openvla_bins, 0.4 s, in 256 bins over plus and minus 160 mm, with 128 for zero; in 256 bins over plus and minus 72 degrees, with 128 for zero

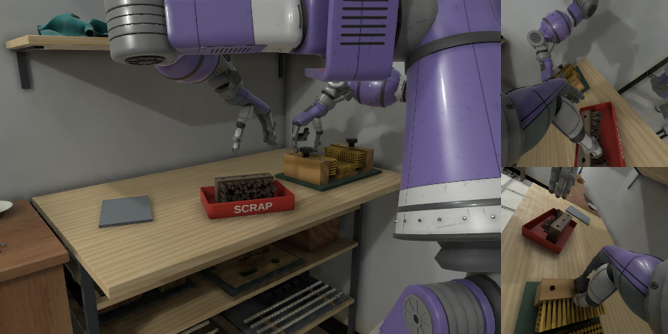R 169 -57 1180, 2 97 25, -99 6 -14, 26, tips 15 18 125, 15 75 126, 6 43 74, -10 40 66. L 11 -56 935, 1 97 26, -79 17 -59, 96, tips 15 9 124, 21 -103 125, 4 -103 125, -12 -103 121. Base. Camera 1158, -1 -97 -26

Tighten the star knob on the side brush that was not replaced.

128 128 128 128 128 128 12 128 134 128 128 119 128 128 128 128 128 128 128 128 128 128 128 128 128 255 128 128 128 128 128 128 128 128 128 128 128 128 128 128 128
